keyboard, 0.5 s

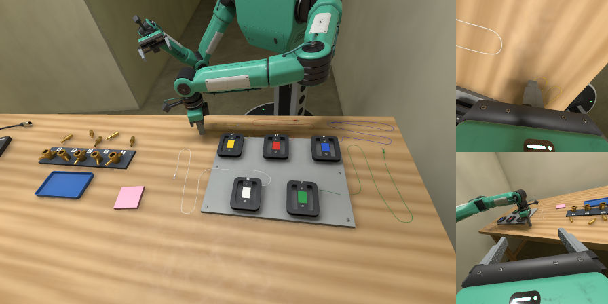R -363 401 980, 36 16 -92, -93 14 -34, 110. L -177 572 641, 0 100 0, -12 0 99, 0. Camera 586, -10 74 67, 99 13 0

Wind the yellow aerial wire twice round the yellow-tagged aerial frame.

L> a23 r36 w8
